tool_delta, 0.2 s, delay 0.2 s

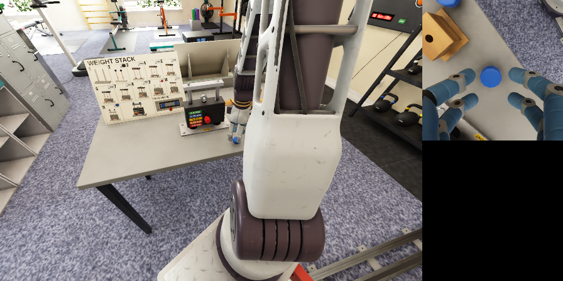R 111 474 491, 0 100 -1, -37 -1 -93, 40, tips 19 -28 147, 18 28 147, -18 28 147, -18 -28 147. Base. Head -41 46. Camera 1329, 0 72 69, 100 0 0

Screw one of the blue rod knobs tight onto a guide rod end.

R502498523500500500499t500500499i500499500m500501500r500500500 B500500500
